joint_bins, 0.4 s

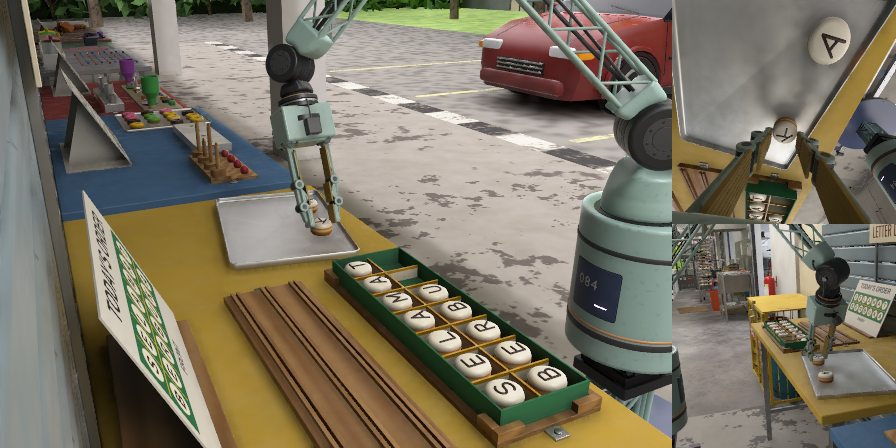R joints 34 40 101 24 57 37, 677 -296 46, -2 42 -91, -100 -5 0, 48. Torso joints 24. Camera 1198 912 532, -39 -85 -36, -91 42 -1

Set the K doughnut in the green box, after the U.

125 115 132 130 133 140 69 128
